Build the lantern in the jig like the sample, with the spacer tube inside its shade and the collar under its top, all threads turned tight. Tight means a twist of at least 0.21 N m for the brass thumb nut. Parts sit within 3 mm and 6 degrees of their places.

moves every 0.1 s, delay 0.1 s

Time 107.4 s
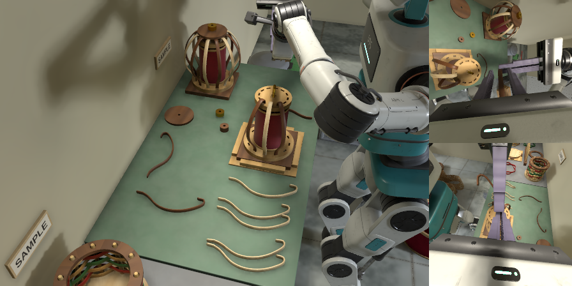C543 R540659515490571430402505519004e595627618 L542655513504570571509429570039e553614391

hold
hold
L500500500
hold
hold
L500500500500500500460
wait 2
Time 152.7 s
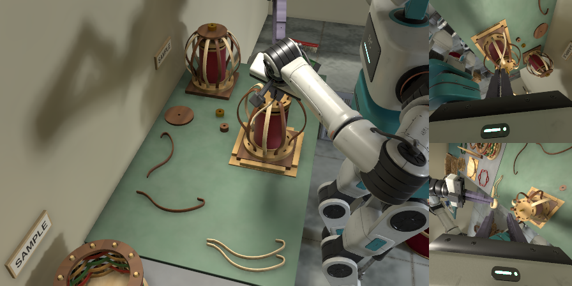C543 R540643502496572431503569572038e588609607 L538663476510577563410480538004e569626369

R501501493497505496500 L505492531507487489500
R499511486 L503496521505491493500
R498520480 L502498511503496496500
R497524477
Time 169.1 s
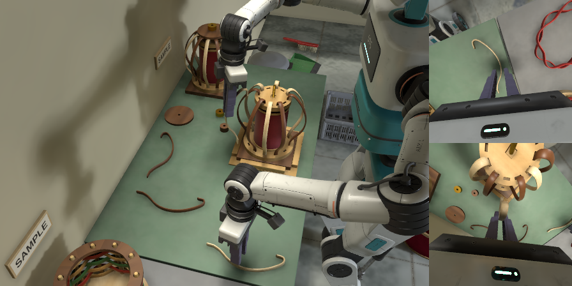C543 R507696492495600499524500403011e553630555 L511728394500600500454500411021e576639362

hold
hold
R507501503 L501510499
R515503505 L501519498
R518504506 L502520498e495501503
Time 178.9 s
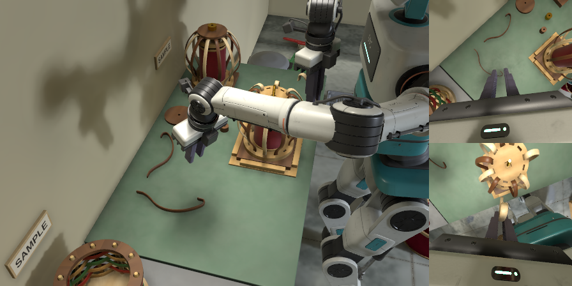C543 R564683477505600495572500570011e580583544 L480698444484595527573493568020e553619387

R505539496499500500500 L467539487495484500500
R503526497 L470542489495486500500e479512529
R501514498 L474543493496488500500e480510533
R501505500 L478542497497491501500e483514530
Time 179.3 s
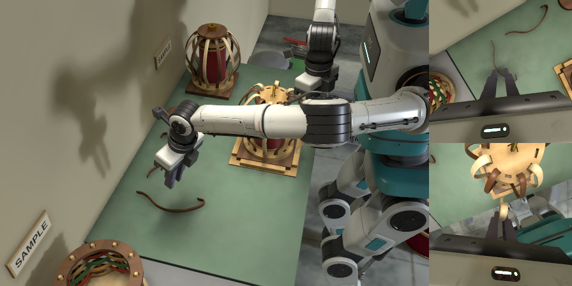C543 R565696475505600495572500570011e577586539 L467716439480597517556497583020e544624399

L484536499498493502500e487515523
L490525500499496501500
L494513500499498501500
hold
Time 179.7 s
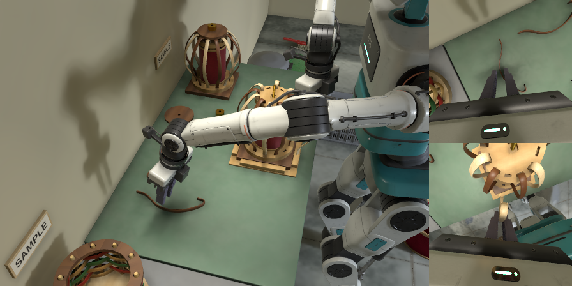C543 R565696475505600494572500570011e577586539 L461728439478597513550500587020e540630407

L500501500
hold
hold
hold
R494502506 L498509501
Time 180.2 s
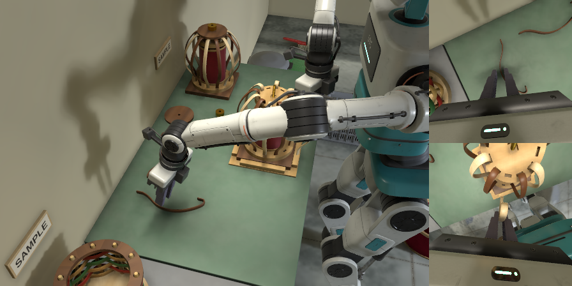C543 R565696475505600494572500570011e577586539 L461728439477597513550500587020e540630407

R488503512 L496518502
R486504514 L496521503e497519504
R486504514 L497518502e498519501
R488504512 L498514500e497515503
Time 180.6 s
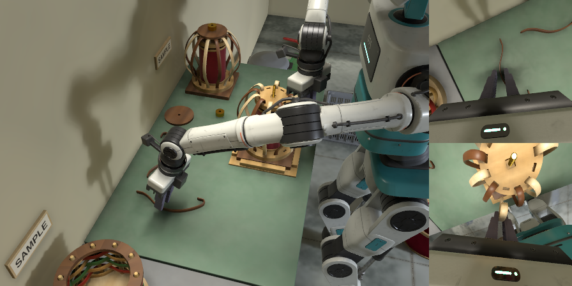C543 R560697481505600494572500570011e575588544 L460736440478597513550500587020e539638409

R491504510 L497511500e498509505
R495505506 L498506501
R498506502
R500508500
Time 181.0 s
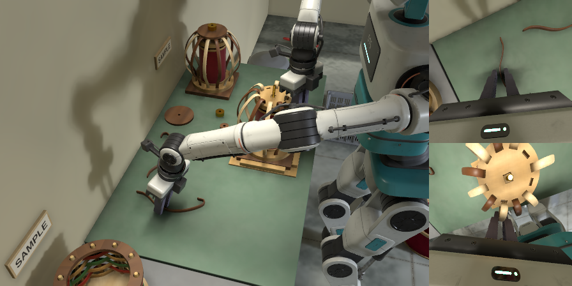C543 R557700484505600494572500570011e573589546 L459739440478597513550500587020e538640410

R500509499
R500509499
R500508500
hold
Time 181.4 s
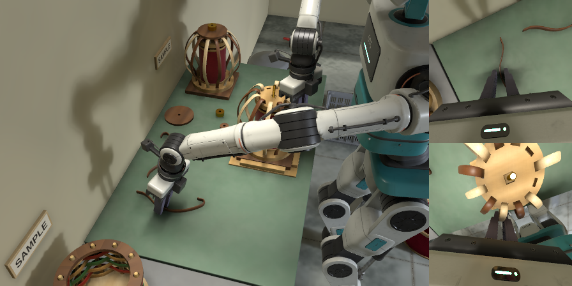C543 R557703484505600495572500570011e572590544 L459739440477597513550500587020e538640410

hold
R500502500
hold
R500502500500500500517 L500500500500500500479
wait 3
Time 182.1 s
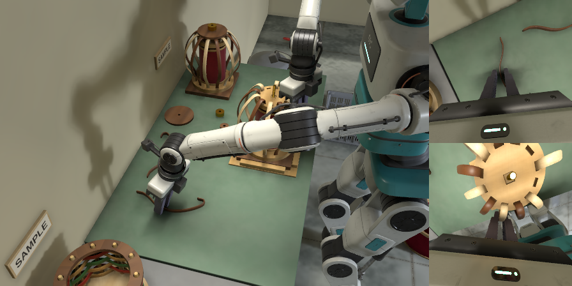C543 R557703484505600495572500570011e572590544 L459739440477597513550500587014e538640410

hold
hold
R500498500 L500498500
R501493499 L500487500
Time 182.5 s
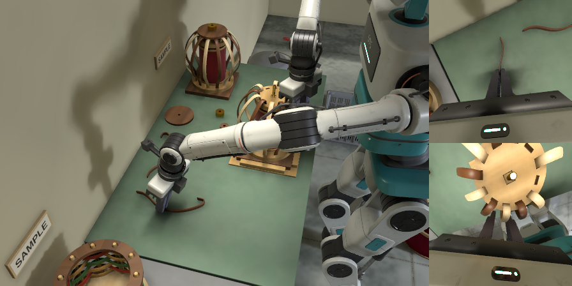C543 R557704484505600495572500570028e572590544 L459739440477597513550500587004e538640410

R501487499 L502474500500502500500
R501484499 L509467500499511501500
R501483499500500500504 L518465500498521502500e512478473
R501479498499499500500 L526464499496532503500e518478466
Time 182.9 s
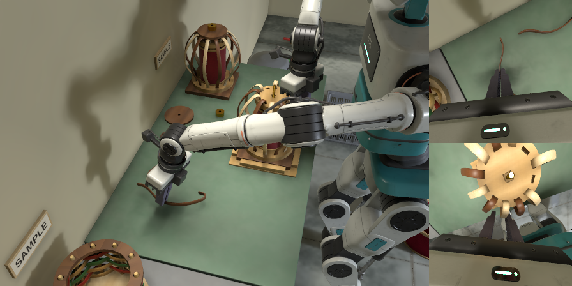C543 R557698483505600494572500570028e574588546 L462727440477596514559502580004e542631403

R501475498499499500506 L531464499495539504500e520482465
R501474499499499500500 L534463500495543504500e522486466
R501474499498498500500 L535463500495544505500
R500473499497497501500 L535464500496544506500
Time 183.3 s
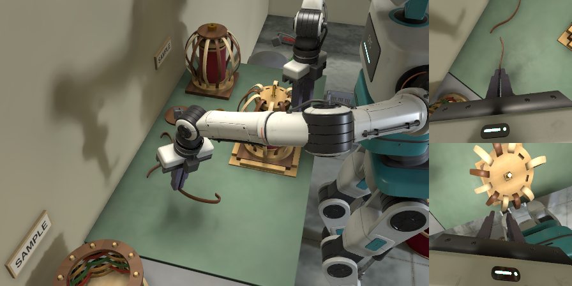C543 R558688483505600493570502571034e578584551 L475711440480596519594512533004e551623387

R500474500496497501503 L535465502496544507500
R499475501495496502500 L534468505496544508500
R496475502494495502500 L532471510497544508500
R494476505493493503500 L531475514497544509500
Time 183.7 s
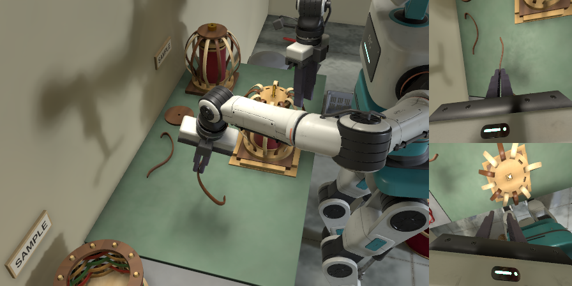C543 R557674483503599485565510575037e581582559 L492694442484595526588526460004e561621377

R492478508491492504500 L530478517498543509500e511497491
R491479510490491505500 L530479519498543510500e510496493
R490479511490491506503 L530479519498543511500
R489480511489491507500 L530480519499543512500
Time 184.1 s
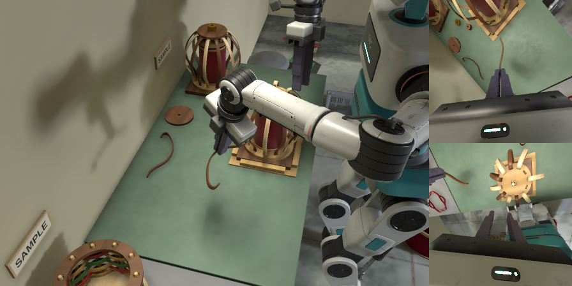C543 R554666486499596473555523580037e584585574 L504686448487594531547534418004e566620373

R488481512488490506500 L530480519499543512500
R488481513488489506500 L530480519499543513500
R488481513488490507500 L529479519500542513500e505497497
R489481513488490507500 L529479519501542514500
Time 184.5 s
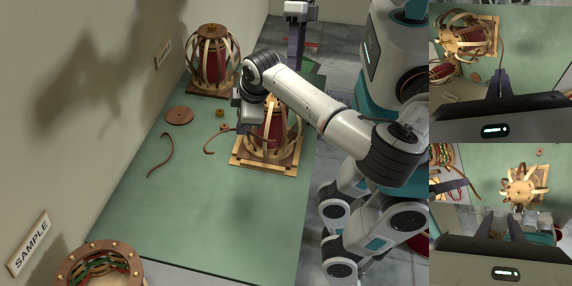C543 R549657492495589455539543581040e586593591 L517677457491593537481535408004e568620371

R490481513489490506500 L529479519501542515500
R490483512490491506500 L530480519501542516500
R491484510491492505500 L529480519502542516500
R492485509491493505500 L525482521502541517500e498496503
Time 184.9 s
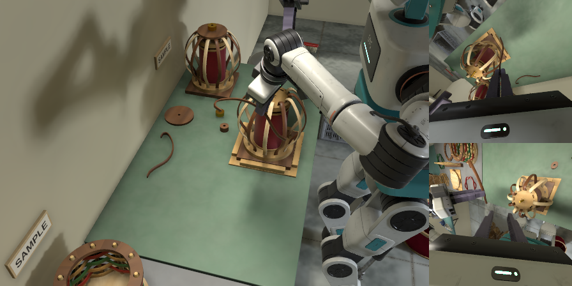C543 R544649497494580440523559577040e588602602 L530668465494590543423524440004e569620371

R492487509492494504500 L520485524502540517500e493495507
R494490507494495503500 L514490528502539517500e488495511
R496493504496496502500 L508495529503537517500
R497495503497497502500 L504497526503530514500
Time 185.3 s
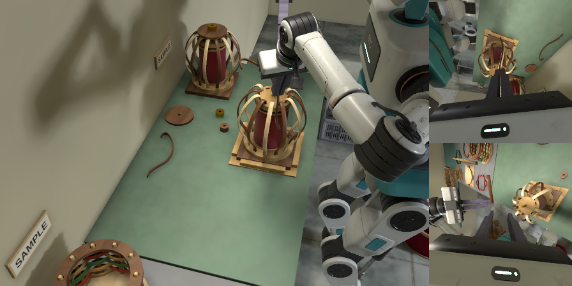C543 R541644501495573432512568572040e589608606 L538662476498588547400500496004e564618375

R498498501498498501500 L502497520503523511500
R499506493499499501500 L502498514502516508500
R498515484 L501499508501509505500
R497522478e488498489
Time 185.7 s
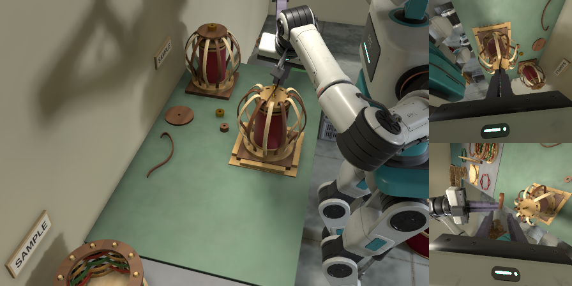C543 R540645499495571430509571570040e587609606 L540661484501586550405485527004e560618379

R497523477e487498488
R498519481e488499490 L500500500500500500500
R499514487e491500493
R499507494e496500496
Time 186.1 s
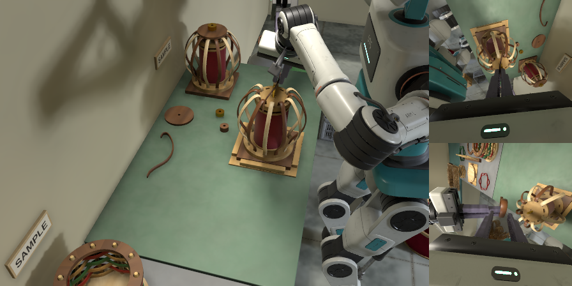C543 R539654490496571430509570571040e582608601 L540661484501586551406484528004e560618379

hold
hold
R500499500
hold
hold
